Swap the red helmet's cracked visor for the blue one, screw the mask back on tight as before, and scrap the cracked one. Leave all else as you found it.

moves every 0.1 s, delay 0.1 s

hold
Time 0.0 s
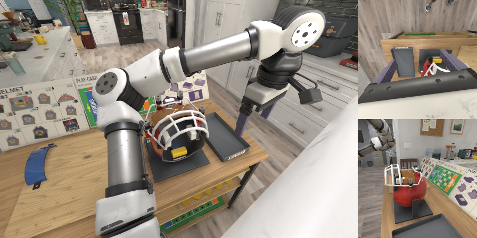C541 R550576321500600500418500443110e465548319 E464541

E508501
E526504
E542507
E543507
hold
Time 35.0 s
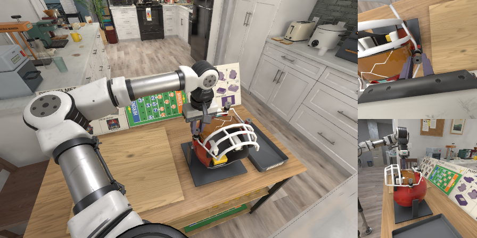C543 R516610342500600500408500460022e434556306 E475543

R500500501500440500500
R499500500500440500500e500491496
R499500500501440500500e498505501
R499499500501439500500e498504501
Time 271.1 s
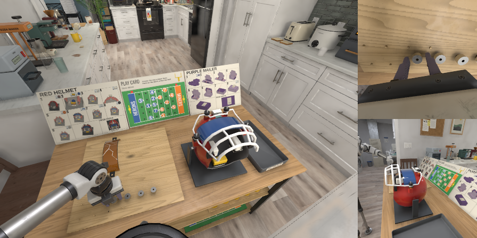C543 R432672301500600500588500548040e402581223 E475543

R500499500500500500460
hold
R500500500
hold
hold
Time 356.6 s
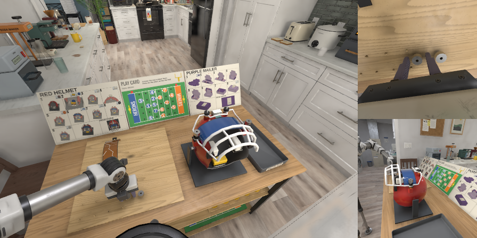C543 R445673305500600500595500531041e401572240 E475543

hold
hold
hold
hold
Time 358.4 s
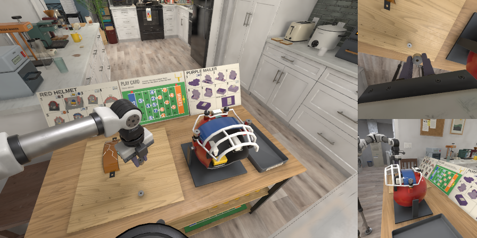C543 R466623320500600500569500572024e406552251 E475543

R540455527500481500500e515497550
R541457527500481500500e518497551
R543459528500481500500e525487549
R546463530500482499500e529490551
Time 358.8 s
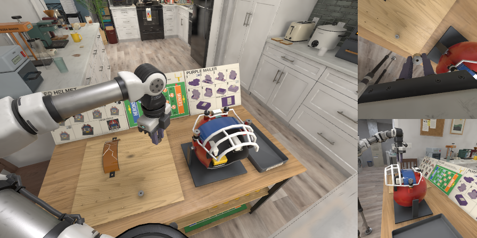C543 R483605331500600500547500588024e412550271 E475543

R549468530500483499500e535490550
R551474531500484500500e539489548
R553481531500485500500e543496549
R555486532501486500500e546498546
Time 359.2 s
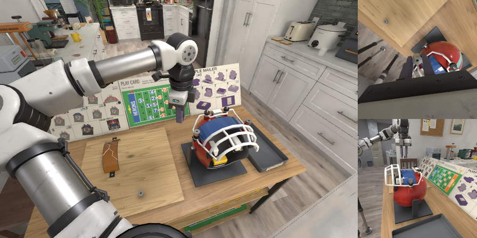C543 R503592343500600499524501597024e426545292 E475543

R555492532501488500500e549495540
R556494532501489500500e552492534
R557495531501489499500e555494531
R556496531501489499500e557497527
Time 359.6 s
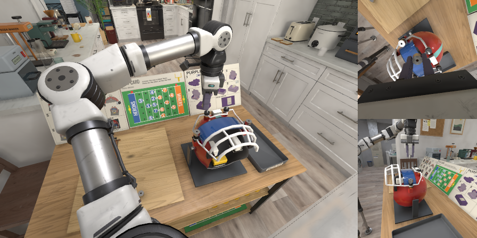C543 R526589356500600499507501600024e447543309 E475543

R553497531501489500500e557500523
R548499528501491500500
R532506518501494500500
R515512509
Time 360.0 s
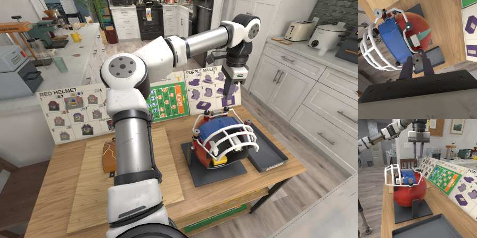C543 R547587368500600499492501600024e470543319 E475543

R503510504501499499500
R500504502
hold
hold
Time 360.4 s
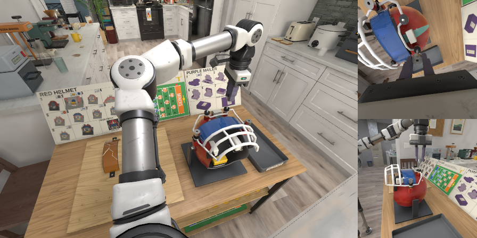C543 R550591369501600500491500600024e474544321 E475543

R500502500
R500504500
R500505500
R500506500
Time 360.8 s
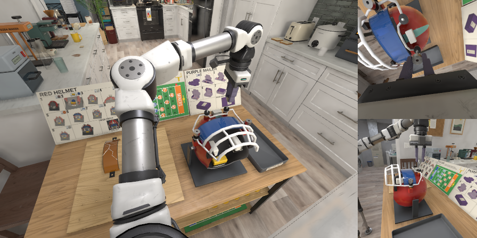C543 R550592369501600500491500600024e474545321 E475543

R500506500
R500506500
R500506500
R500506500
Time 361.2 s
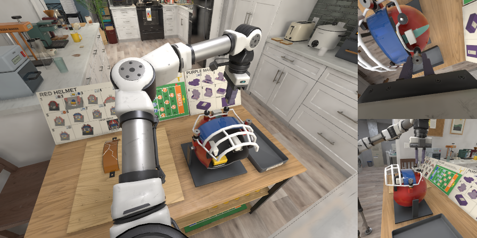C543 R550594369501600500491500600024e474546321 E475543

R500506500
R500506500
R500506500
R500506500
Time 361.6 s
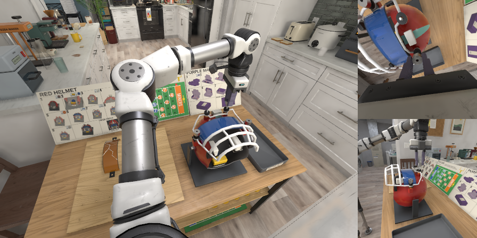C543 R550597369501600500491500600024e473547322 E475543

R500506500
R500506500
R500506500
hold
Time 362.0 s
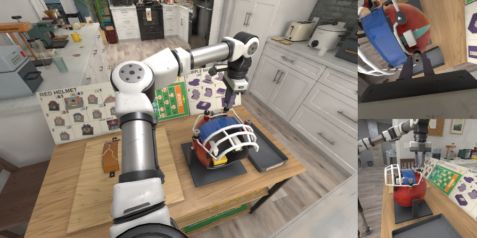C543 R550600369501600500491500600024e473548322 E475543

hold
hold
hold
R500501500500524501500
R499501500500548501500
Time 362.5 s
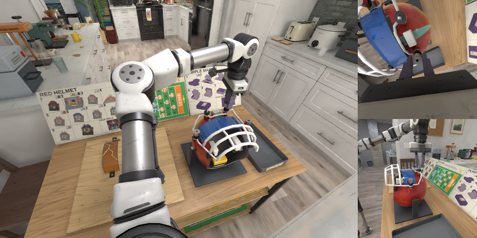C543 R550600369501600500493500600024e473548322 E475543

R499501500500560500500
R499501500500561500500
R499501500500561500500
R499501500500562501500
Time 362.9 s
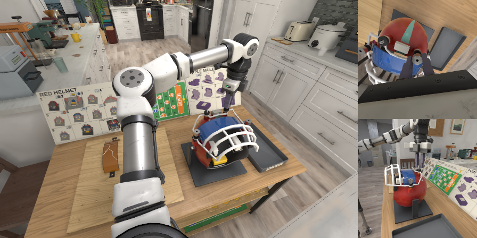C543 R550600369500600500570500571024e473552323 E475543

R500501500500561501500
R499501500500561500500
R499501500500561500500
R499501500500561501500e501512504
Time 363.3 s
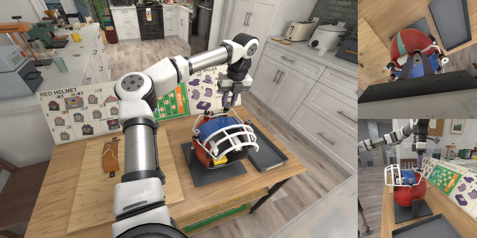C543 R550600369501600500600499492024e472556325 E475543

R500501500500561501500
R500501500500561500500
R500501500500561500500
R500501500500562501500e501496499
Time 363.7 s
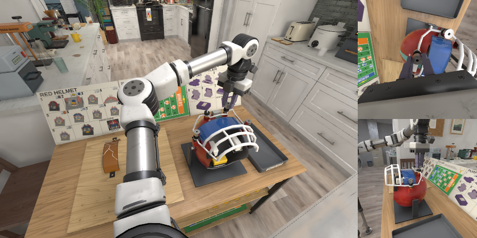C543 R550600369501600500558500418024e473560326 E475543

R500501500500562501500
R500501500500561500500
R500501500500561500500
R500501500500561500500e499497499
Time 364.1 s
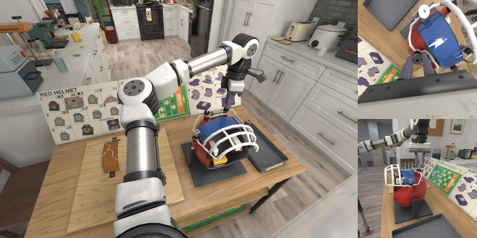C543 R550600369500600500474500403024e473560326 E475543

R500501500500561500500e499493498
R500501500500561500500
R500501500500561500500
R500501500500561500500
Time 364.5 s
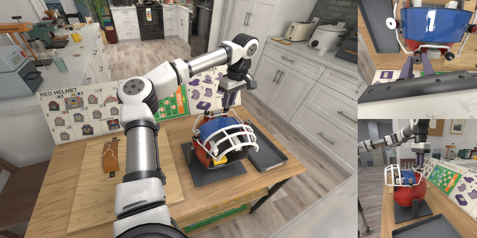C543 R550600369500600500409500458024e473559326 E475543

R500501500500562500500e501497500
R500501500500562500510
R499501500500561500508
R499501500500557501500
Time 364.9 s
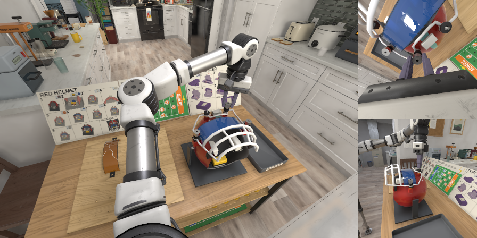C543 R550600369501600500410500543024e473559326 E475543

R500501500500537500500
R501500500500515500500
hold
hold
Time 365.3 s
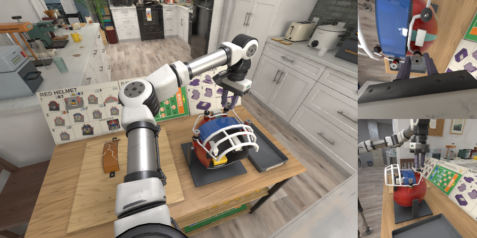C543 R550600369500600500437500578034e473561326 E475543

hold
hold
hold
hold
R500500499500475500500
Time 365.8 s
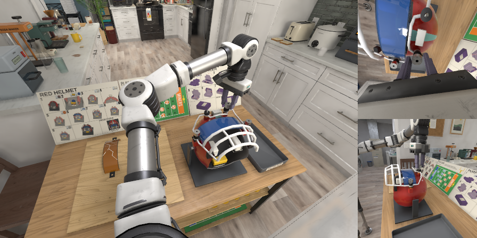C543 R550600369500600500437500577032e473561326 E475543

R500500499500451500500
R500499500500439500500
R500499500500439500500e500488497
R500500500500438500500
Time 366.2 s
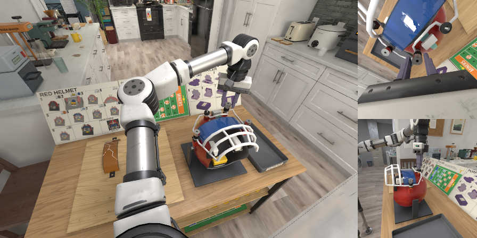C543 R550600369500600500402500522032e473559326 E475543

R500500500501438500500
R500500500500438500500
R500500500500439500500
R500500500500439500500
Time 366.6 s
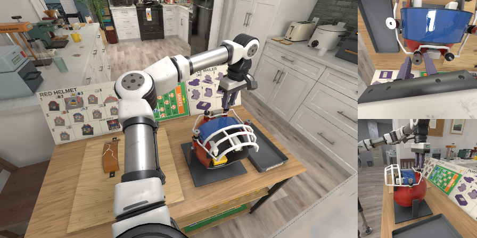C543 R550600369500600500421500438032e473555324 E475543

R500499500501438500500
R500500500500438499500
R500500500500438499500
R500500501500439500500
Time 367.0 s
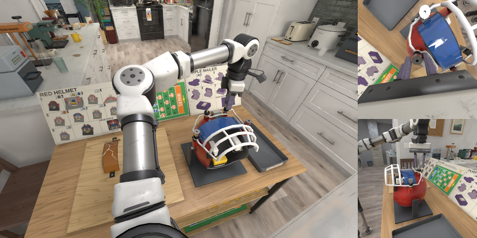C543 R550600369500600500498500400032e473550323 E475543

R500500500500439500500e501498500
R500500500500438500500
R500500500500438500500e500499499
R500499500501438500500e500502501
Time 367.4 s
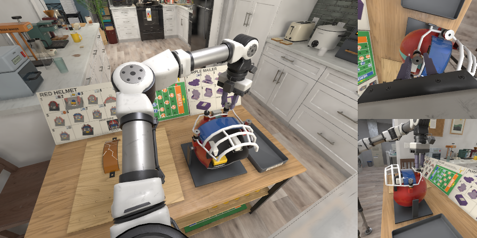C543 R550600369500600500583500444032e473548322 E475543

R501500500501439500500
R500501500500439500500e499503501
R500500500500438500500
R500500500500438500500e501497499
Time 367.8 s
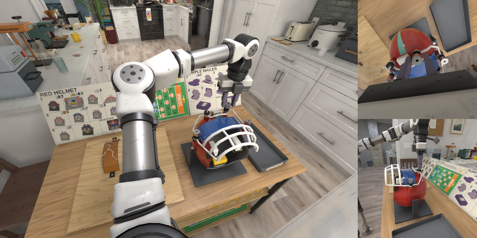C543 R550600369500600500599500517032e473548322 E475543

R500499500500438500500e500501500
R500500500500438500500e499503501
R499501500500438500468
R500500500500439500500
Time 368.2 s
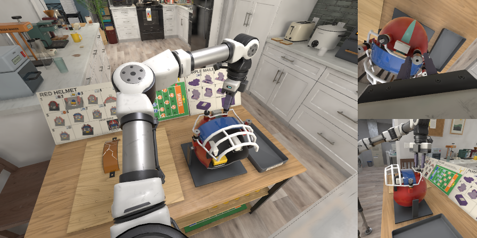C543 R550600369500600500549500587032e473549322 E475543

R500500500500443500500
R500499500500463500500
R500499500500485500500
hold
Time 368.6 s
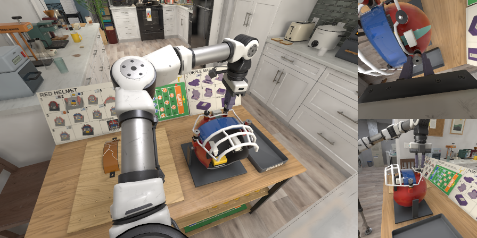C543 R550601369500600500486500599023e474545321 E475543

hold
hold
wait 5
R500499500500524500500
R500499500500549500500
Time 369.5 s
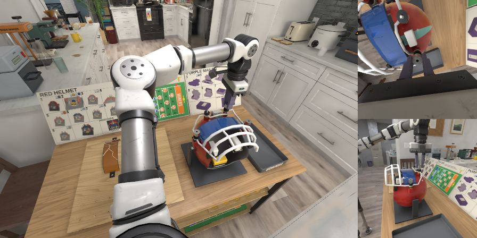C543 R550601369500600500488500599023e474544321 E475543

R500499500500561500500
R500499500500561500500
R500499500500561500500
R500499500500561500500
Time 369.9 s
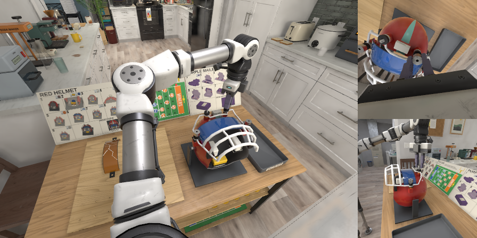C543 R550601369500600500567500574022e473549322 E475543

R500499500500562500500
R500499500500562500500
R500499500500561500500
R500499500500561500500e500513504
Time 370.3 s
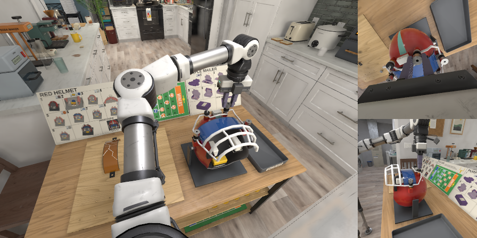C543 R550601369500600500600500496022e473553324 E475543

R500499500500562500500
R500499500500562500500
R500499500500561500500
R500499500500561500500
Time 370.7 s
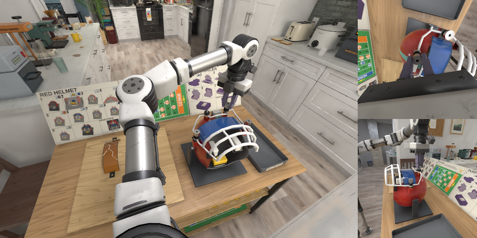C543 R550600369500600500560500420022e473558325 E475543

R500500500500562500500
R500500500500562501500
R500499500500561501500e502495499
R500500500500561500500
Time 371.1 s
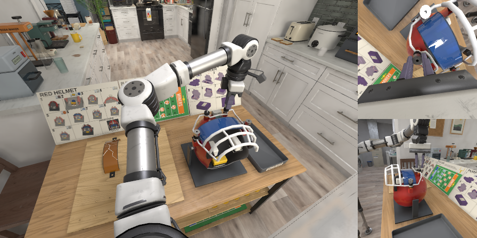C543 R550600369500600500477500403022e473561326 E475543

R500500500500562500500
R500500500500562500500
R500500500500562500500e500496499
R500500500500561500500
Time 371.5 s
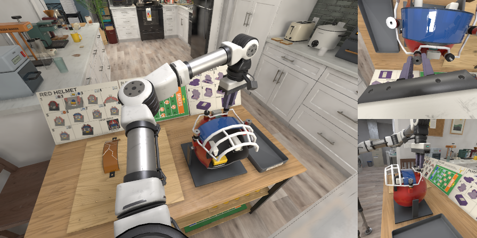C543 R550600369500600500406500466022e473560326 E475543

R500500500500561500500
R500500500500562500510
R500500499500562500509
R500500499500557500500
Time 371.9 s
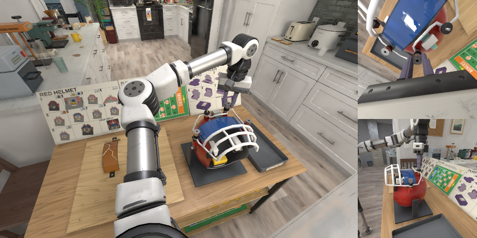C543 R550600369500600500409500541022e473561326 E475543

R500500500500537500500
R500500500500515500500
hold
hold
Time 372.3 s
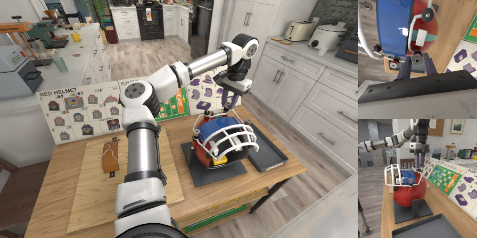C543 R550600369500600500435500576031e473562326 E475543

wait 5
R500501500
hold
hold
hold
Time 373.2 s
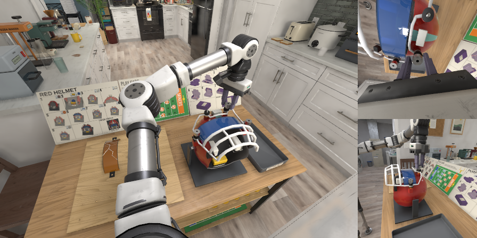C543 R550600369500600500435500576031e473562326 E475543

R500499500500476500500
R500499500500451500500
R500499500500439500500
R500500500500439500500
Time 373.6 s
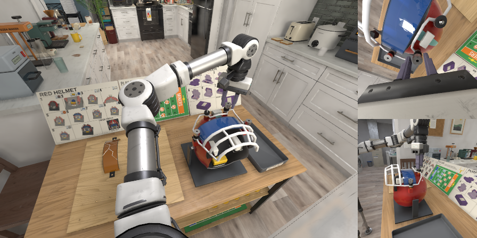C543 R550600369500600500409500541031e473561326 E475543

R500500500500438500500
R500500500500438500500
R500500500500438500500
R500500500500439500500
